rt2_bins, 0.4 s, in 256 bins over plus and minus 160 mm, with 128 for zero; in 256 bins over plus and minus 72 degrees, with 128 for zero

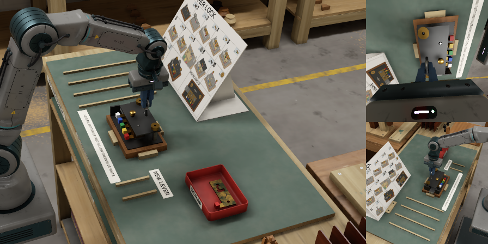R 513 42 1008, 0 13 -99, -100 4 0, 7. Base. Camera -87 -1337 2104, 37 70 -61, 90 -43 6

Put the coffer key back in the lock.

0 128 128 120 128 128 128 255 128 128 128
